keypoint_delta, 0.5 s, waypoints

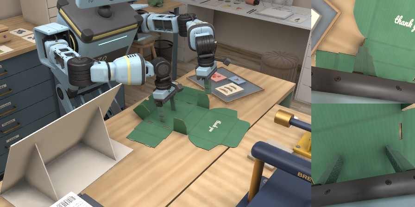R 53 792 1234, 16 98 -9, -49 0 -87, 89. L 224 721 1299, 14 99 -6, -49 1 -87, 0. Base. Camera 808, 0 52 86, 100 0 0

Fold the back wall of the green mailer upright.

R502518502497503499493496491 L519552489499501496504501504 B500500500
